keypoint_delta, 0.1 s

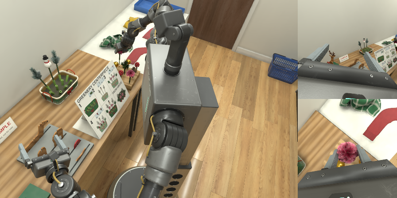R -62 1107 1493, -26 85 46, 87 0 50, 54. L -275 782 477, -61 7 79, 76 30 57, 110. Base. Camera 1295, 10 72 68, 99 -14 0

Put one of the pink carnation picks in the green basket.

R475482484500499499486499500 L499500500 B500500500
